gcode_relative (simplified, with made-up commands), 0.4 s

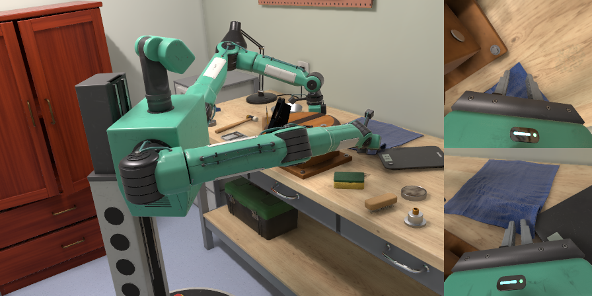R 680 395 853, 24 80 -56, 96 -29 0, 12. L 490 577 850, 0 -1 -100, 0 100 -1, 35. Camera 521 -1220 1536, -22 90 -38, 98 19 -11

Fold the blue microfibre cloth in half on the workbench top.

T1 G91 G1 X0.6 Y2.8 Z-14.5
T2 G91 G1 X0.6 Y-0.4 Z-11.2 A0.0 B0.1 C0.2 S35.0
